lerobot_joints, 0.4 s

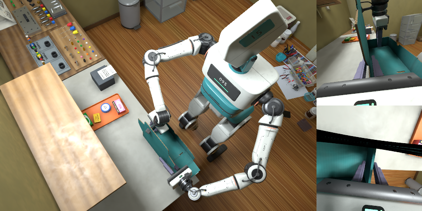R joints 93 17 -109 87 -92 85 -110, 472 -115 829, 0 -24 -97, 0 -97 24, 32. L joints 59 36 -78 58 -30 64 -103, 544 73 854, 0 -95 -31, -100 1 -1, 20. Torso joints 342. Base. Camera 807 281 2120, -31 -34 -89, -80 60 4
{"right_j1.pos": 92.5, "right_j2.pos": 16.9, "right_j3.pos": -109.2, "right_j4.pos": 87.2, "right_j5.pos": -91.6, "right_j6.pos": 84.8, "right_j7.pos": -109.6, "right_grip.pos": 25, "left_j1.pos": 59.0, "left_j2.pos": 36.1, "left_j3.pos": -77.6, "left_j4.pos": 58.2, "left_j5.pos": -29.5, "left_j6.pos": 64.1, "left_j7.pos": -102.6, "left_grip.pos": 15, "t1.pos": 341.7, "forward.pos": 0.0, "left.pos": 0.0, "turn_left.pos": 0.0}

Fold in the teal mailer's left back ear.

{"right_j1.pos": 91.4, "right_j2.pos": 27.4, "right_j3.pos": -104.6, "right_j4.pos": 93.6, "right_j5.pos": -90.1, "right_j6.pos": 76.6, "right_j7.pos": -113.8, "right_grip.pos": 25, "left_j1.pos": 60.1, "left_j2.pos": 40.8, "left_j3.pos": -75.7, "left_j4.pos": 54.9, "left_j5.pos": -29.0, "left_j6.pos": 72.5, "left_j7.pos": -103.5, "left_grip.pos": 15, "t1.pos": 341.8, "forward.pos": 0.0, "left.pos": 0.0, "turn_left.pos": 0.0}
